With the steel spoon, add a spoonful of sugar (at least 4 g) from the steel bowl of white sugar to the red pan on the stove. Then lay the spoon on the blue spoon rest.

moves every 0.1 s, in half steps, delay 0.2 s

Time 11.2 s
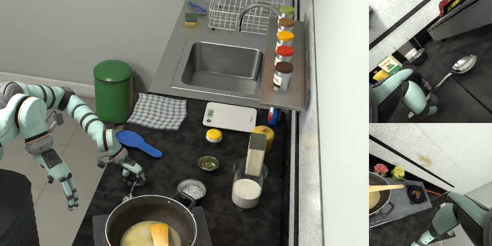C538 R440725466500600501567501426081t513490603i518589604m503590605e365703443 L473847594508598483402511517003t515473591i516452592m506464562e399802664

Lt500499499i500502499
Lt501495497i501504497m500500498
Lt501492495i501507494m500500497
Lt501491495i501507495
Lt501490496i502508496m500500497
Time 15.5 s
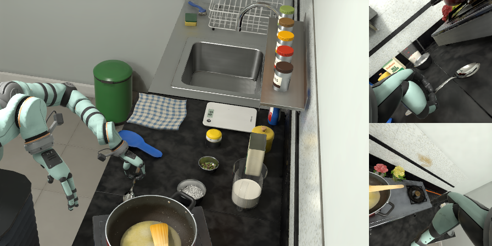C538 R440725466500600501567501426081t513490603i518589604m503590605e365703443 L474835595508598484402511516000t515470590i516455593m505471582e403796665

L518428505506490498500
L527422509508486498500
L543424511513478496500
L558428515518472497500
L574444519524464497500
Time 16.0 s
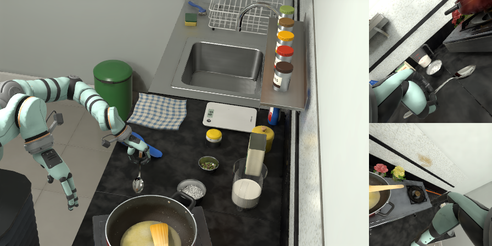C538 R440725466500600501567501426081t513490603i518589604m503590605e365703443 L480816597512599490401512506000t515471590i516455593m504471583e412787663

L583464522531458498500
L583482520535458500500
L574494519539462506500
L556504513538468508500
L540512510534476509500
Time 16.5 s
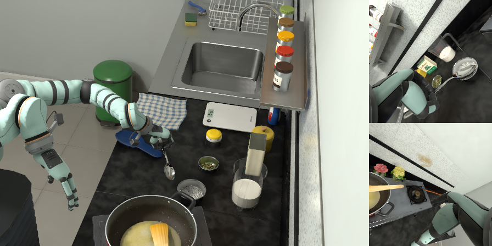C538 R441725466500600501567501426081t513490603i518589604m503590605e364703443 L502806603509597521404514475000t515471590i516455593m504471583e430781643

L524516506526484509500
L514514504519490507500
L503508503511496503500
hold
hold
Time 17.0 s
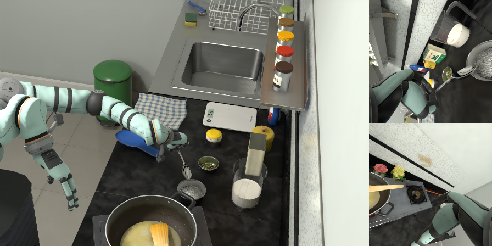C538 R440725465500600501567501426081t513490603i518589604m503590605e364703443 L510810606495589544409514462000t515471590i516455593m504471583e436780629

L498498501
hold
L496496499499500498500
L488496493500498494500
L482498486501494487500
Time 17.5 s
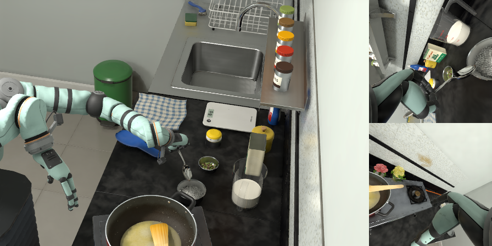C538 R440725466500600501567501426081t513490603i518589604m503590605e364703443 L510810606496589545409515462000t515471590i516455593m504471583e436781629

L475500478504492484500
L473504472508492485500
L486516473513494494500
L500526477516496506500
L506528484513498509500m501499498
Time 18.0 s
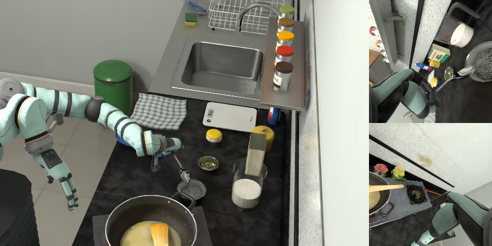C538 R440725466500600501567501426081t513490603i518589604m503590605e364703443 L506812600502586550413527458000t515471590i516455593m504471583e435786625

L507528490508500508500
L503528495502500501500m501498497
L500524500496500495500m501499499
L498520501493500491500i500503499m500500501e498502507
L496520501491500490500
